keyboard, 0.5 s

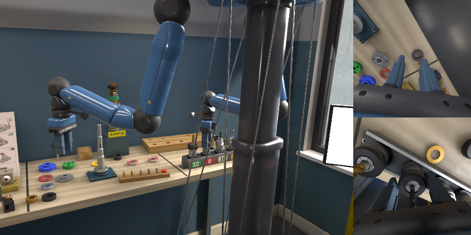R 156 445 1306, 0 100 0, 37 0 93, 57. L -400 359 956, 0 100 0, -27 0 -96, 30. Base. Camera 548, 0 24 97, 100 -2 0

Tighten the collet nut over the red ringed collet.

R> q35
